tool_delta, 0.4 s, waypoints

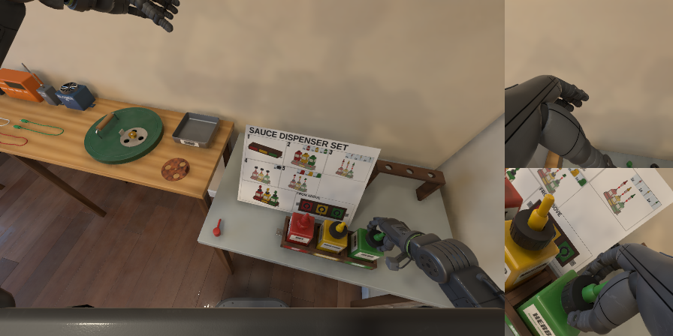R 350 619 190, -1 100 0, -6 0 100, 40, tips 12 13 104, 20 65 105, 5 66 105, -8 34 51, -18 33 46. L -143 156 436, 81 58 7, 11 -2 -99, 81, tips 13 10 103, 18 -89 104, 3 -89 105, -11 -90 102, -24 -88 86. Base. Head 0 55. Camera 768, 0 82 57, 100 0 0

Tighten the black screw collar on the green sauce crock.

R501501501500499579486t503518497i499489498m499490498r500501497l500501498 L498498499 B500500500
